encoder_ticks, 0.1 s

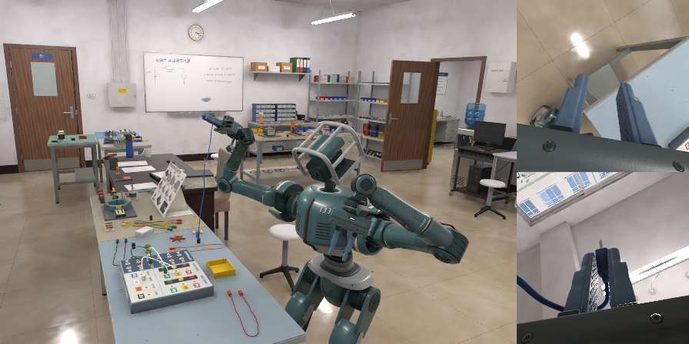R joints 98 73 -24 122 -135 72 -130, 359 -378 694, 90 -12 42, 6 99 15, 12. L joints 131 73 -87 116 -78 103 -102, 389 330 376, 44 0 -90, 50 -83 25, 30. Torso joints 352. Base. Camera 1217 936 846, -64 -74 -23, -76 65 2
3163,2873,1777,3441,516,2868,565,12,3534,2882,1062,3370,1158,3224,889,30,352,0,0,2048

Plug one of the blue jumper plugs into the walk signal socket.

3163,2873,1777,3440,516,2869,564,0,3534,2882,1062,3369,1158,3224,889,30,352,0,0,2048
